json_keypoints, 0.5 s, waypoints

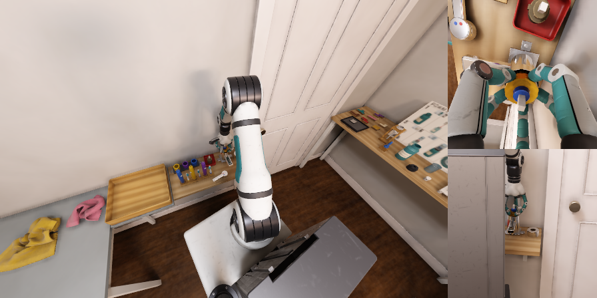R 553 -199 113, 0 0 -100, 62 -78 0, 42, tips 0 -30 144, 27 -9 145, 17 23 145, -16 25 144, -29 -9 144. Camera 9 145 900, 53 -33 -78, -53 -85 0
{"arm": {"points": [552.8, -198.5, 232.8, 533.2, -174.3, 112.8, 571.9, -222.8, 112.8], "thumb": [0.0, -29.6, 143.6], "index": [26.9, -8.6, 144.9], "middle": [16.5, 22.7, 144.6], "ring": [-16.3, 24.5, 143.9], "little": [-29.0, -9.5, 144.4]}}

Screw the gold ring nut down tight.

{"arm": {"points": [550.8, -198.6, 235.4, 545.7, -175.3, 115.5, 557.1, -221.2, 115.4], "thumb": [0.0, 1.0, 124.8], "index": [-15.3, 6.7, 108.9], "middle": [-10.0, -13.4, 109.0], "ring": [6.7, -13.5, 110.9], "little": [14.1, 4.6, 109.9]}}
